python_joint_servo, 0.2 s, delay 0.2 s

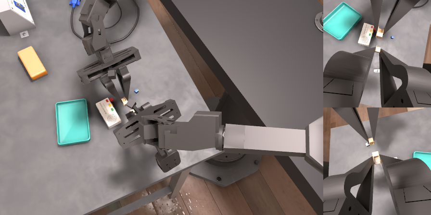R joints 34 37 76 42 50 100, 475 -56 889, 0 63 -77, 100 1 2, 11. L joints 40 42 66 38 50 113, 471 0 890, 2 -63 -78, -100 -4 0, 9. Camera 603 287 1623, -25 -34 -91, -86 50 5
right.servo_j([0.602, 0.641, 1.335, 0.740, 0.878, 1.747])
right.gripper.move(0.011)
left.servo_j([0.700, 0.738, 1.151, 0.657, 0.869, 1.975])
left.gripper.move(0.009)

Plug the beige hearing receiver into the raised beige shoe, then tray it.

right.gripper.move(0.007)
left.servo_j([0.710, 0.769, 1.091, 0.637, 0.884, 2.004])
left.gripper.move(0.004)
